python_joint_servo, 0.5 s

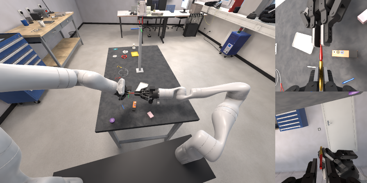R joints -61 87 -71 125 -51 19 -39, 467 -130 160, 27 96 -1, -95 26 19, 14. L joints 10 23 -33 108 0 16 74, 477 -49 180, 33 -51 -79, -84 22 -49, 6. Camera 20 -19 704, 64 -16 -75, -24 -97 0
right.servo_j([-1.060, 1.524, -1.231, 2.180, -0.893, 0.338, -0.680])
right.gripper.move(0.014)
left.servo_j([0.183, 0.403, -0.570, 1.893, 0.001, 0.280, 1.288])
left.gripper.move(0.006)

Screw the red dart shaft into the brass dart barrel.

right.servo_j([-1.086, 1.624, -1.326, 2.179, -0.520, 0.245, -0.173])
right.gripper.move(0.015)
left.gripper.move(0.000)
